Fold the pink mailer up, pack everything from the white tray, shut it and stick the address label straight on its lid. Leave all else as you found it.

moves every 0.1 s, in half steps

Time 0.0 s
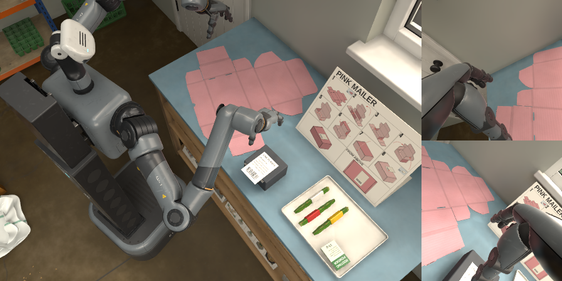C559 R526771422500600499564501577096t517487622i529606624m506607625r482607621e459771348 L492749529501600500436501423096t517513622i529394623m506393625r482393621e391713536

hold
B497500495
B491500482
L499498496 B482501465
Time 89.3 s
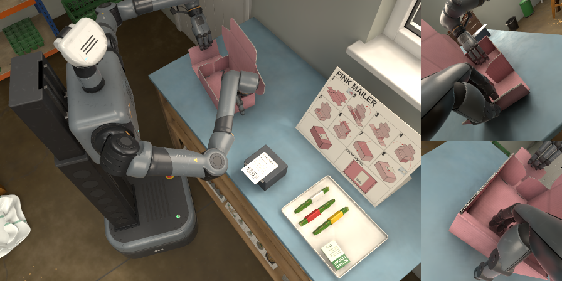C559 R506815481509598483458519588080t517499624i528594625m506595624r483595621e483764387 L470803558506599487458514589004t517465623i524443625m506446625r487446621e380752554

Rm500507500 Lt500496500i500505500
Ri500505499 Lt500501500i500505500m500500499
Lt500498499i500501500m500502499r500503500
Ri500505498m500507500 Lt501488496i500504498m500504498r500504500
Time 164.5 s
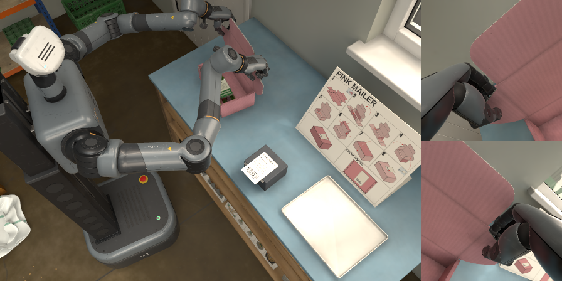C559 R525771482514599506590485542010t517533624i525559625m506559625r487540567e474734380 L498770545514599506410515458015t517471623i525440624m506438624r487460567e383752540

Rt500505500i499494500m500495500 Lt500496500i500504500m500504500
Rt500505500i499494500m500495500 Lt500496500i500504500m500505500
Rt500505500i500495500m500495500 Lt500496500i500504500m500505500
R500500500500504500500t500503499i500497499m500498499 L500500500500496500500t500496500i500505500m500505500
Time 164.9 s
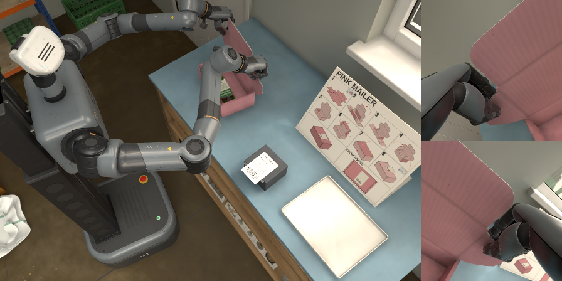C559 R525770482514599506590485542000t517537624i524554626m506554625r487540567e474734380 L498770545514599506410515458005t517466623i524445625m506444624r487460567e383752540

R497500497501518504500t501511496i499493497m500495497r500500499 L496500498494482503500t500496500m500505500
R494500497504530510500t502521491i499489495m500491494r500500497 L494500497490470504500t500498500m500504500
R493500498504534513500t503526488i499487494m500488493 L496500496491466505500t501494498i500503498m500503498r500500499
R493500498503534511500r500500497e498494530 L495500494491466505500t502484494i499507497m500506496r500500497e521496491
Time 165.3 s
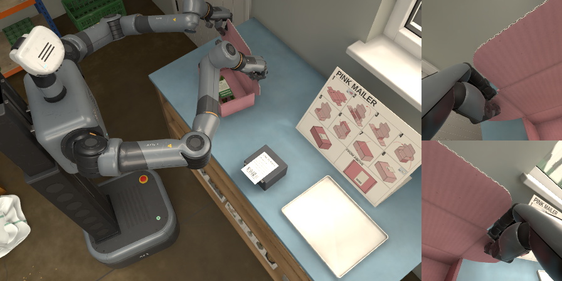C559 R524771481508600506597491520000t516539623i524552624m506554624r487540564e473735384 L497770545510600502421509439000t517464623i524448624m506446625r487460566e386753538

R492498500504536510500t504525489r500500497 L495500494490464504500t503475489i499510495m500511493e521494491
R492498500504536510500i499488495 L493500493489464503500r500500497
R492500500505534511500t505525489r500500497 L493500493487466504500i499510495m500513493r500500497
R490498501507534510500 L496498493487466504500i499510496r500500497
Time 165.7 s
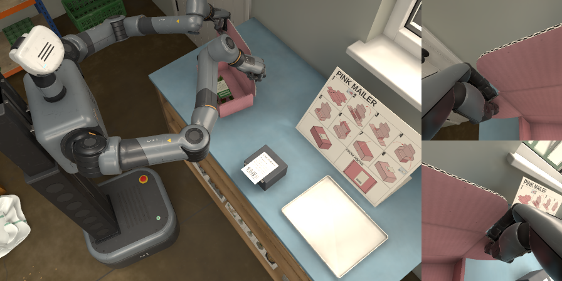C559 R523771481503600508600498497000t515539623i524552624m506554624r487540561e473734390 L496771544508600497438502422000t515462623i524449623m506446624r487460563e390753536

R490500501507534510500m500487493r500500497 L496498490487466501500t505477490r500500497
R489500503508534512500 L496500490487466501500r500500497
R487500504510536510500 L496500490487466501500
R489500505511534509500t506525489m500487494r500501498 L496498487487466498500r500499498
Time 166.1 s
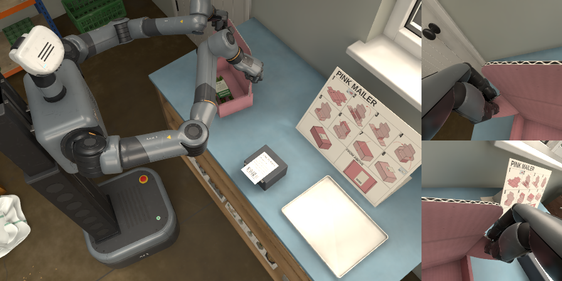C559 R520771481498599514594507468000t516539623i524552625m506554624r487540558e471736395 L494771542509599489463493407000t516462623i524449624m506446624r487460559e395753533

R490500504512534510500e495500518 L496500487486466497500
R487500504512534510500 L496500487486466497500
R487500504513534507500m500489495r500502499 L496500487485466495500t505477490i499511495r500499498
R487502504515534507500 L496500487485466495500
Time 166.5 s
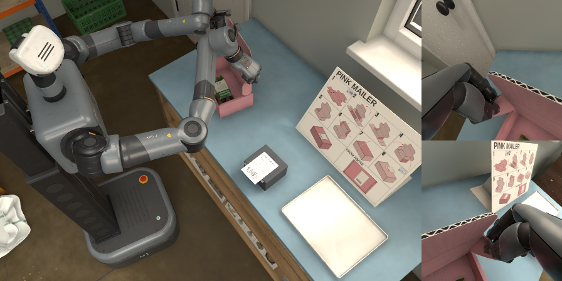C559 R518771481497597524582516446000t517539623i524553625m506552623r486542556e470736398 L493771540516597482488483402000t517462623i524448624m506448623r487458557e398755530

R487504504515532507500 L495502489486468494500
R487502504517532506500 L495500489486468491500
R484502504517532506500 L493502487485468490500m500510495r500499500
R484504504518532505500 L493502487485468490500e500514492
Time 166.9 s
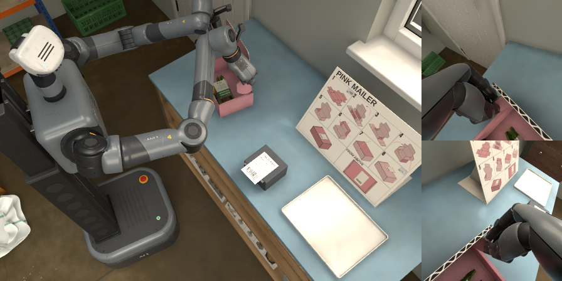C559 R516771482500594535566527430000t517538624i524553625m506552623r486543556e469740399 L492771538527593477511473404000t517463623i524448624m506448623r486457556e399758527

R484504504518532502500 L493502487486468488500
R483506502520532501500 L492504486488468487500
R480506502520532498500e497522489 L491504484489468483500
R477510502521528494500 L486506483492470480500
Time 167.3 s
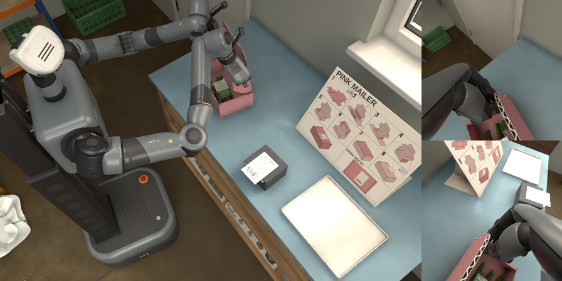C559 R513772482510589545550535420000t517537624i524552625m506553623r486543556e469744398 L491772536540589478529465411000t517463623i524449624m506448623r486457556e398763525

R473514498522522485500 L481512480496478473500
R469518493523516478500t504528488m500490496 L475516480502486468500
R468522492521506472500 L472520482508496468500t503475489m500509496
R468526489518496469500 L471522484514504468500
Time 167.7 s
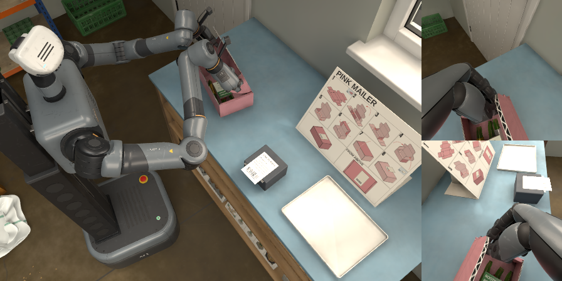C559 R508774481530579554546538419000t517537624i524552625m506553623r486543556e468752391 L486775533560579487531462413000t517464623i524448624m506448623r486457556e387773524

R472528488512488469500 L472524485518510469500e416538510
R475528488508484468500e490536452 L476524487521514472500e415528512
R476530489507482466500e480550458 L478528488522516474500e416524508
R478532491507484466500e470562462 L478530488522516474500e415520503
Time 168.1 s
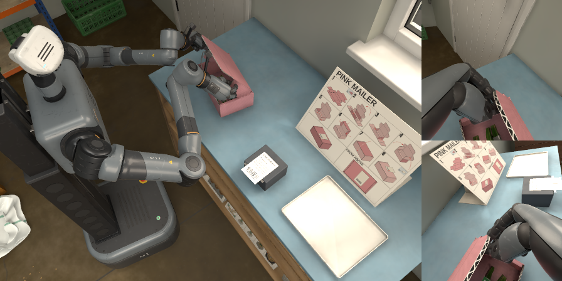C559 R502780477544566561563526427000t517537624i524552625m506553624r486543556e465761381 L480780531576565494515474405000t517463623i524448624m506448623r486457556e370780526

R478536494508488465500e463564466 L479532487521512472500e417518499
R478538494508488465500e458562468 L481534488522510471500
R478540494508490465500e456560468 L483534488522510471500
R479542495509490463500e453556470 L486536488521508469500
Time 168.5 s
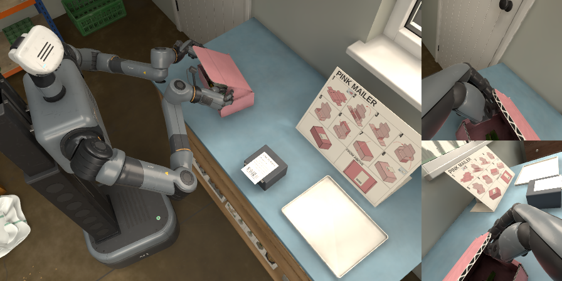C559 R499786475557549566572511431000t517537624i524553625m506553624r486543556e457774375 L476787529587549500506489401000t517463623i524448624m506448623r486457556e353783525

R482542498509490463500e453554473 L488538490521508469500e440534457
R483538500508492471500e457544478 L489534491519508474500e451542442
R487526501505494485500e473524487 L495522491510504485500
R494512503
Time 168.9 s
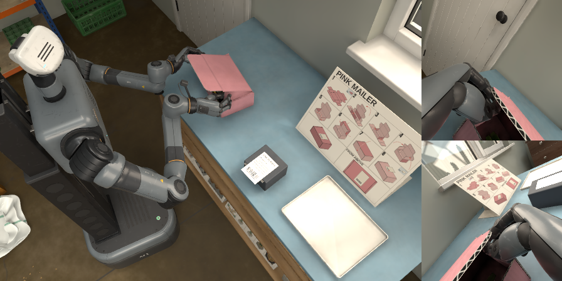C559 R497792474563535569574501433000t518538624i524554625m506553624r486543556e449782371 L474792528593536502503500400000t517463623i524447624m506448623r486457556e344789516

Ri499485494m500491496
R496504504500494500500
hold
hold
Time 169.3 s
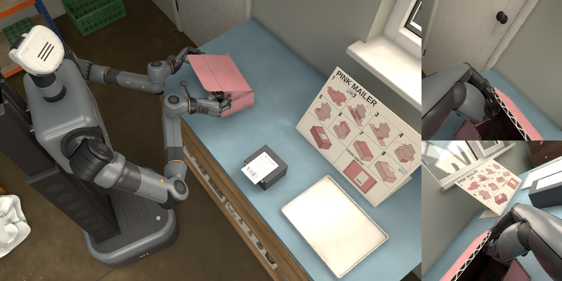C559 R497792474562535570574500433000t518538624i524554625m506553624r486543556e449782371 L474792528593535502503499400000t517463623i524447624m506448623r486457556e344789516

hold
Rt502516495i499491497m500495498 Lt501486495i499507497m500504498
Rt500501500i500499500m500499500 L504500496500504500500t500499500i500501500m500501500
Rt500499500i500501500m500501500 Lt500501500i500499500m500499500
R498504504t500499500i500501500m500502500 L503500497t500502500i500499500m500498500
